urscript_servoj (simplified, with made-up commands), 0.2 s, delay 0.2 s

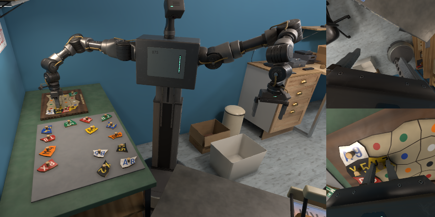R joints 86 112 -116 87 -60 3 -54, 116 -744 33, 0 0 -100, -87 -48 0, 30. L joints -12 118 6 120 -70 19 129, 360 522 257, 0 0 -100, 0 -100 0, 110. Torso joints 791. Base. Camera 1286 155 718, -88 -12 -46, -16 99 4
right: servoj([1.4977, 1.9604, -2.0222, 1.5131, -1.0543, 0.0591, -0.9445])
right: rq_move(186)
left: servoj([-0.2160, 2.0534, 0.1127, 2.1013, -1.2141, 0.3392, 2.2439])
left: rq_move(0)
set_torso([0.791])
set_base([0.000, 0.000, 0.0000])

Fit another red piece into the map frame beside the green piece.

right: servoj([1.4777, 1.9821, -1.9114, 1.5508, -1.1462, 0.0484, -0.9425])
left: servoj([-0.2159, 2.0543, 0.1133, 2.1007, -1.2143, 0.3404, 2.2438])
set_base([0.000, 0.000, -0.0003])
